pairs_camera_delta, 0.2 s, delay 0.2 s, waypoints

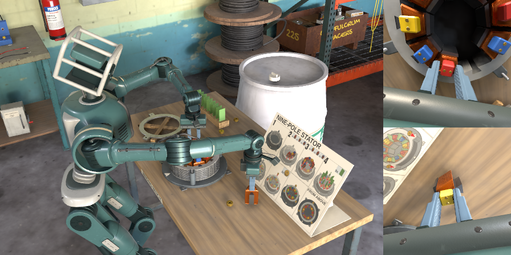R 232 222 1590, 5 85 52, -12 53 -84, 22. L 12 55 1853, 5 85 52, -100 2 8, 27. Base. Camera 1130, -5 -85 -53

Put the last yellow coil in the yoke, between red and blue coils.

R: position x=-53 y=-80 z=+20 rotation rx=+1.9 ry=+22.4 rz=+13.3 grip=-22 | L: position x=-3 y=-83 z=+19 rotation rx=+0.4 ry=-0.6 rz=-0.2 grip=+22 | base forward=+0 left=+0 turn_left=+0.0
